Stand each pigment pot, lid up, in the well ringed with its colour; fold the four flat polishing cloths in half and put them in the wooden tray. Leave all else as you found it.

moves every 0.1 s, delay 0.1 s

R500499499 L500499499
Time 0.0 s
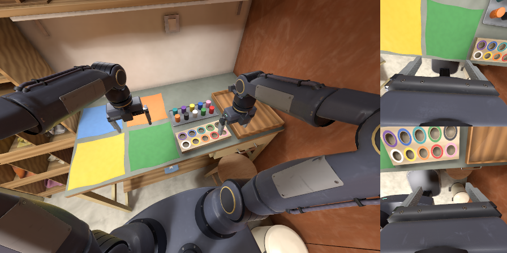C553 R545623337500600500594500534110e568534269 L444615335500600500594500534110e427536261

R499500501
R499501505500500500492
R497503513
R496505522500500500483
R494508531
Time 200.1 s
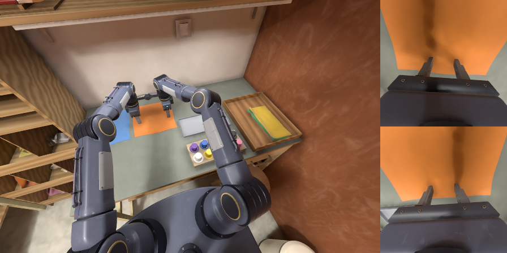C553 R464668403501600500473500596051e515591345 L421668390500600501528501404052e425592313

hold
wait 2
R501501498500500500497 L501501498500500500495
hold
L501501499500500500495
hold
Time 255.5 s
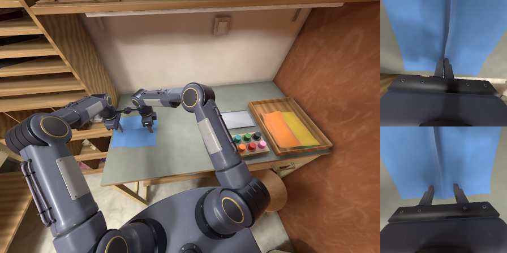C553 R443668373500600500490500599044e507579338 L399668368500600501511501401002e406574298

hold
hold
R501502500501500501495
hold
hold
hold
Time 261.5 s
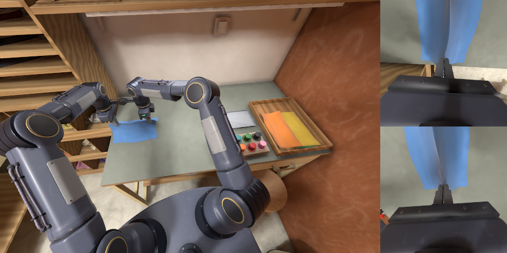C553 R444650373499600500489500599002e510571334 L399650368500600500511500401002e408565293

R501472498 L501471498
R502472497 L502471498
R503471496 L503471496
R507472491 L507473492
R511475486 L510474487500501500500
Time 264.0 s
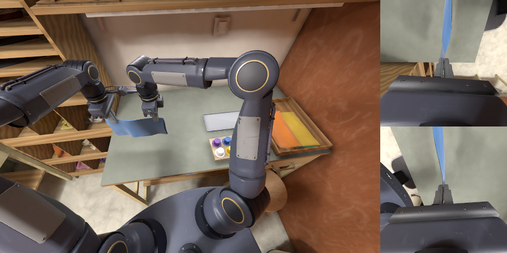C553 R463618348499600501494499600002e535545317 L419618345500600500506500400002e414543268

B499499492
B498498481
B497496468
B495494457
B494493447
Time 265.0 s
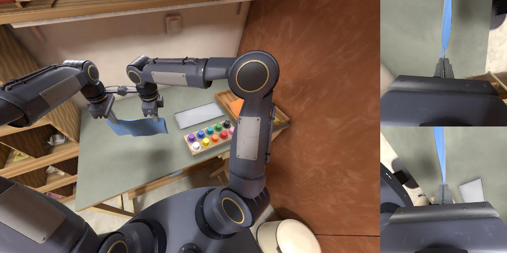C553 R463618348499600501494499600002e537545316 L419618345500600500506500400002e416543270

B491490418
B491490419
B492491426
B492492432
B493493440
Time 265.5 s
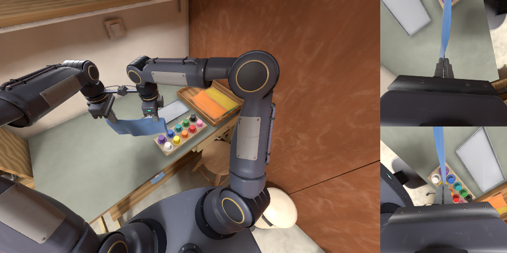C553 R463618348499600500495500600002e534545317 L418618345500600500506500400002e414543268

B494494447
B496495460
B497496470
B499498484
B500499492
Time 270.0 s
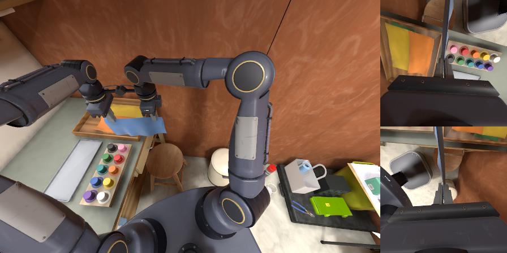C553 R461618349499600503496497600002e532546318 L416618347500600502505502400002e413543269

R482501515506502500500 L481501518506502500500
R479502516507502500500 L479502520507502500500
R476502519508503500500 L476501523508503500500
R474502520509503500500 L474501524509503500500
R473501521509503500500 L473502525509503500500
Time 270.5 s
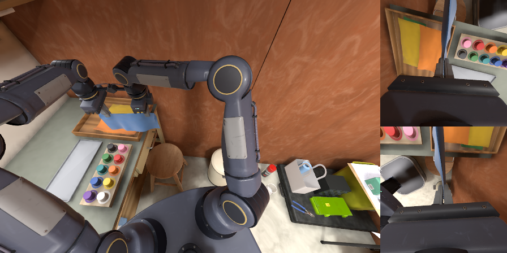C553 R450620359500599515500485599002e519550320 L405619358501599514501514401002e409548273

R473501521509503500500 L473502525509503500500
R473501521509503500500 L473502526509503500500
R474502521509503500500 L474501525509503500500
R473501521509503500500 L473501526509503501500
R473502521509503500500 L473501526509503501500
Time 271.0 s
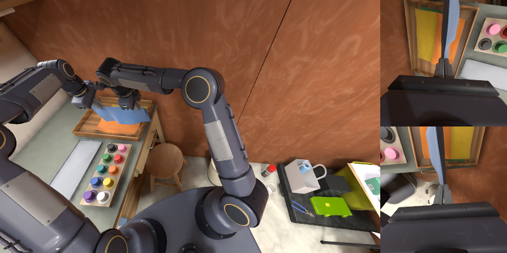C553 R435621370502596529505470595002e503558320 L390621372503596529496529404002e403555279

R474501521509503500500 L475502525509503500500
R476502521509503500500 L476502525509502500500
R478504522509502500500 L478504525509502500500
R482507522510502500500 L482506525509502500500
R487510521509502500500 L486510524509502500500
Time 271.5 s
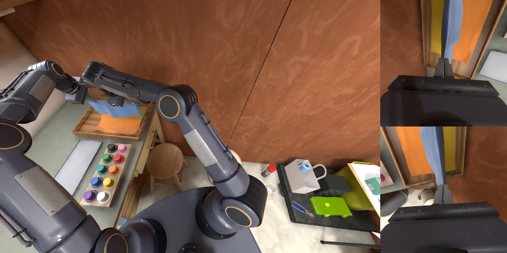C553 R423622380505591542509458590002e490568319 L379622384504591542492542410002e399564284

R491511520509501500500 L491511523509501500500
R496512519508500500500 L495512520509500500500
R499512517508500500500 L498512517508500499500
R501511514506501500500 L500511513506500499500
R502510510505501499500 L501509510505500500500
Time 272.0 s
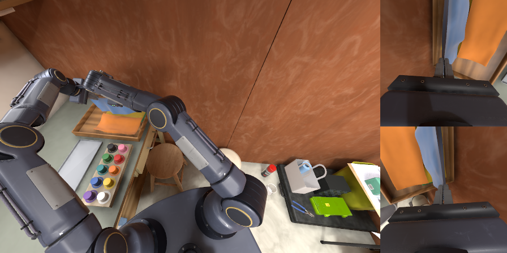C553 R418629391506583556510444582002e483579319 L374629396506583555491556417002e395574289

R502506506503500500500 L502505506
R502503503502500500500 L502502503502500500500
L501500502
hold
R502499499
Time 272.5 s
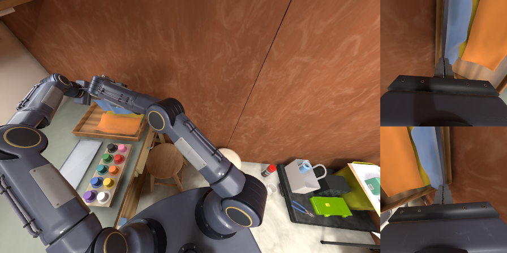C553 R418632394507581559511441580002e482580320 L374632399506581559491559420002e395576290

hold
hold
hold
L502499499
R503499499
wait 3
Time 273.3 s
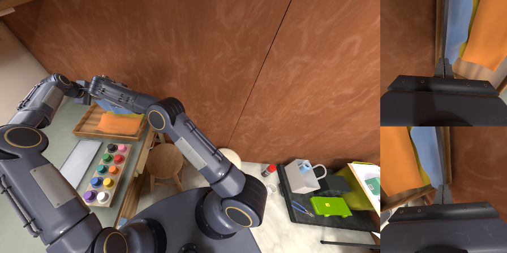C553 R419632394507581559511441580002e483579320 L374632399507581558491559420002e395576290

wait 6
R502500499 L501500499
R502502498 L501502498
R502505497 L501505497
R502507495 L500506495
R501509493499500500500 L500508493499500500500
R501509490498500500500 L500509490498500501500
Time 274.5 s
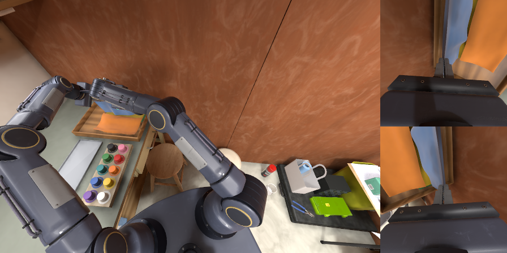C553 R419635392507581558511441580002e483579320 L374635397507581558491558419002e394575289

R501509488497500500500 L500509489497500501500
R500508488497500501500 L499508488497500501500
R500508488497500501500 L499508487497500500500
R500509488497500500500 L499508487497500500500
R500509487496500500500 L500509488496500501500
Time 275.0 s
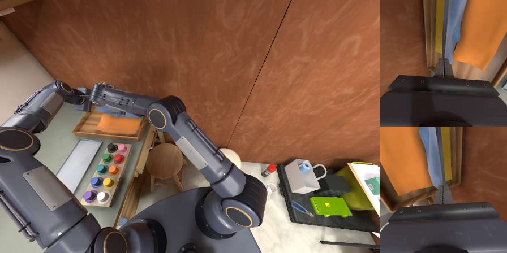C553 R418640387506584554511446583002e483578319 L373640391506584554491554416002e392574286

R501509488496500501500 L500509488496500501500
R501508489497500501500 L500508489497500501500
R501508489497500500500 L500507489498500500500
R500509488497500500500e500504503 L500508489497500500500
R500509489 L500509489497500500500
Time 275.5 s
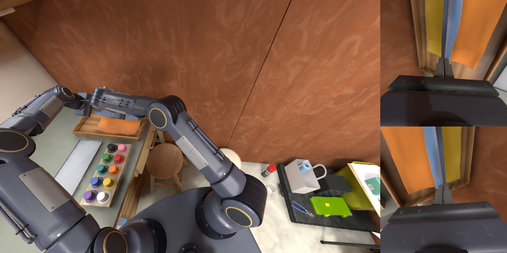C553 R417645381506587549511451586002e484577320 L373645386506587549490549413002e392573285

R501508491498500501500 L500508490497500501500
R500508490497500500500 L500508490498500501500
R501508491497500500500 L500508490498500501500
R500509490498500500500 L500508491498500501500
R500508491498500501500 L500508491498500500500
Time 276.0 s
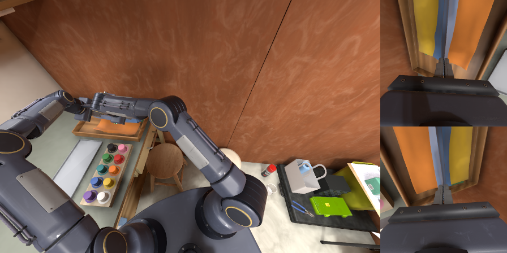C553 R417649377505589545511454588002e484578320 L372649381505589545490546412002e391572284

R501508491 L500508491498500500500
R501508491498500500500 L500508491498500500500
R500508491498500500500 L500507491498500501500
R500508491497500501500 L500507491498500501500
R500508491 L500508491498500500500
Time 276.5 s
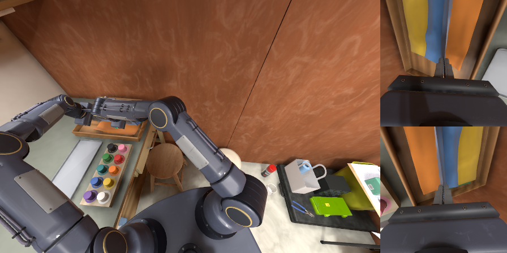C553 R416654372505591542511458590002e484578320 L372654377504591542490542410002e390572282

R501508491498500500500 L500508491498500500500
R501508491498500500500 L500508491498500500500
R500508492498500500500 L500507492498500501500
R500507493498500500500 L500507492498500501500
R501505494 L500505494
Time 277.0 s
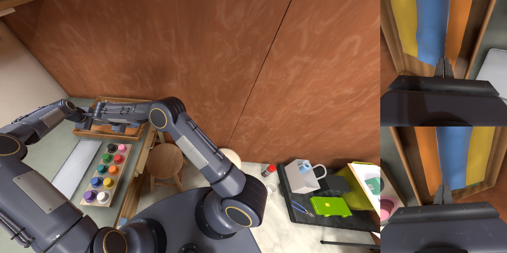C553 R416659369504592539511461591002e483579320 L371658373504592539489539409002e389572282

R501502496499500501500 L501503496499500500500
L501500498499500500500
hold
hold
R502499499
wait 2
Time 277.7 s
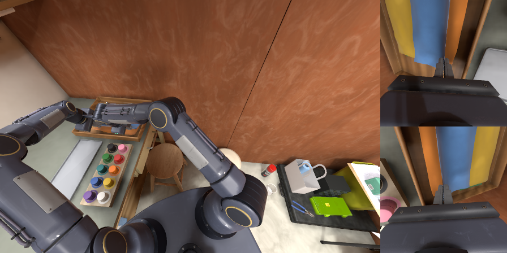C553 R416660367504593538512462592002e483579320 L371660372504593537490538408002e389572282

hold
hold
hold
hold
hold
R501499499500500500515 L501499499500500500515
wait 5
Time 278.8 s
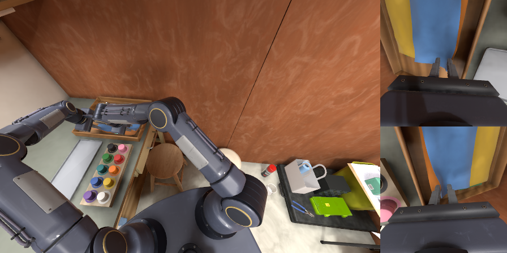C553 R416660367504592538511462592017e483579320 L371660372504593537490538408017e389572282

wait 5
R500499500
hold
R501500499
hold
hold
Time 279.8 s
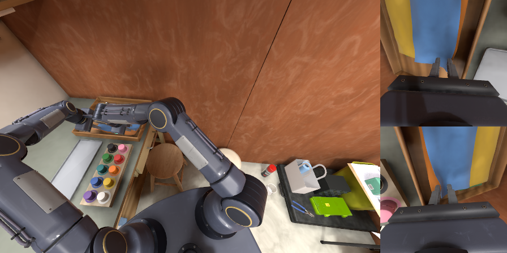C553 R415660367504593538511462592017e483579320 L371660372504593537490538408017e389572282

R501497499 L501497498
R501495497 L501495497
R501493495 L501493496
R501492494 L501492495
R501491494 L501491494
R500489494499500500500 L500489493499500501500
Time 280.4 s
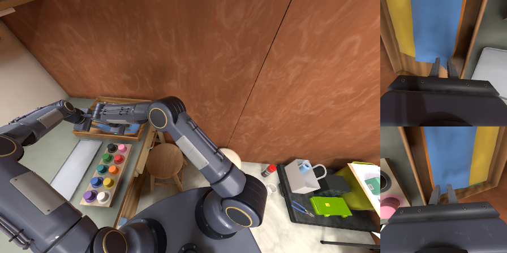C553 R415657366504592538511462592017e484577319 L371657370504593537490538408017e389570279

R501486494497500500500 L501486493497500501500
R501483494495500501500 L501483494495500501500
R502479495493500501500 L501479495493500501500
R502478494492500501504 L501477495492500501504
R504476493491500501500 L503475492491499501500
